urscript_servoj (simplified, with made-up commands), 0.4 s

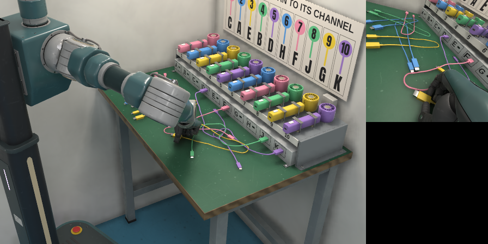R joints 61 97 -101 125 -113 18 -160, 346 -291 -5, -7 20 -98, 95 32 -1, 4, tips 18 33 106, 18 61 108, 7 44 74, -10 40 66, -21 39 59. Torso joints 662. Base. Camera -606 -1108 892, 64 54 -55, 64 -76 0
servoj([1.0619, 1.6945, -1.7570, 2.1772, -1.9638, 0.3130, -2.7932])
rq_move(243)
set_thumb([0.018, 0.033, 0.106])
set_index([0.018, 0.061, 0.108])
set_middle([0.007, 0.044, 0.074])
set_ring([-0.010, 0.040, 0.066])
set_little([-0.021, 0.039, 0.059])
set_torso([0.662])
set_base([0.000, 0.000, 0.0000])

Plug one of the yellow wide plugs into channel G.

servoj([1.0627, 1.7086, -1.7410, 2.1903, -1.9325, 0.3323, -2.8182])
rq_move(255)
set_thumb([0.020, 0.052, 0.095])
set_index([0.022, 0.041, 0.096])
set_middle([0.007, 0.044, 0.069])
set_ring([-0.010, 0.040, 0.060])
set_little([-0.020, 0.040, 0.055])
set_base([0.000, 0.000, -0.0003])
